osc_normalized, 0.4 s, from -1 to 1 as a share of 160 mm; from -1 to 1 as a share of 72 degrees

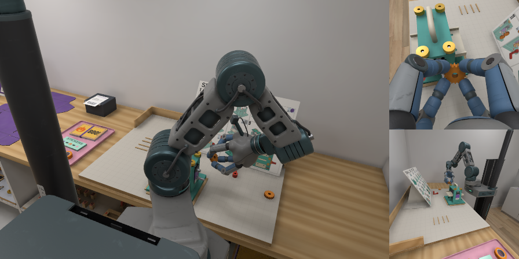R 410 21 171, 17 76 -62, 59 -58 -56, 28, tips 0 -22 157, 24 0 157, 0 25 158, -23 0 157. Base. Camera -286 -153 711, 80 29 -52, 37 -93 5

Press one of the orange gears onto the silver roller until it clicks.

[-0.115, -0.047, -0.380, 0.260, -0.038, 0.132, 0.83, 0.000, 0.000, 0.000, 0.000, 0.000, 0.000, 0.000, 0.000, 0.000, 0.000, 0.000, 0.000, 0.000, 0.000, 0.000]
